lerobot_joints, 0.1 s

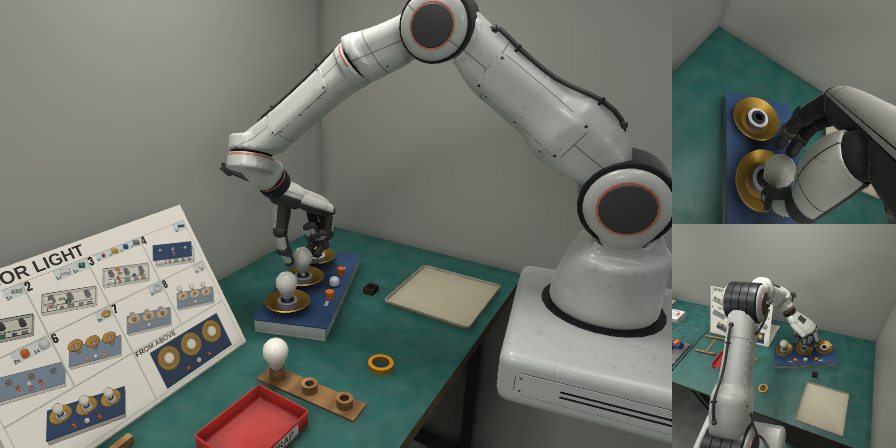R joints 0 44 84 -61 84 105, 656 -133 107, 0 0 -100, -35 -94 0, 52, tips 22 30 176, 33 103 178, 9 103 178, -14 57 93, -31 55 85. Torso joints 576. Base. Camera 151 775 594, 39 -84 -37, -91 -41 -1
{"j1.pos": 0.2, "j2.pos": 44.3, "j3.pos": 83.9, "j4.pos": -60.7, "j5.pos": 83.8, "j6.pos": 104.7, "grip.pos": 38, "thumb_x.pos": 21.5, "thumb_y.pos": 29.6, "thumb_z.pos": 176.5, "index_x.pos": 33.5, "index_y.pos": 103.2, "index_z.pos": 178.0, "middle_x.pos": 8.7, "middle_y.pos": 103.2, "middle_z.pos": 177.9, "ring_x.pos": -13.8, "ring_y.pos": 57.5, "ring_z.pos": 93.1, "little_x.pos": -30.6, "little_y.pos": 55.4, "little_z.pos": 84.7, "t1.pos": 576.1, "forward.pos": 0.0, "left.pos": 0.0, "turn_left.pos": 0.0}

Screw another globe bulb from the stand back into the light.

{"j1.pos": 0.1, "j2.pos": 36.4, "j3.pos": 97.8, "j4.pos": -65.3, "j5.pos": 62.8, "j6.pos": 101.4, "grip.pos": 38, "thumb_x.pos": 21.6, "thumb_y.pos": 29.4, "thumb_z.pos": 176.5, "index_x.pos": 33.2, "index_y.pos": 103.5, "index_z.pos": 178.1, "middle_x.pos": 8.7, "middle_y.pos": 103.6, "middle_z.pos": 178.1, "ring_x.pos": -13.8, "ring_y.pos": 57.6, "ring_z.pos": 93.3, "little_x.pos": -30.4, "little_y.pos": 55.9, "little_z.pos": 84.3, "t1.pos": 576.1, "forward.pos": 0.0, "left.pos": 0.1, "turn_left.pos": 0.0}
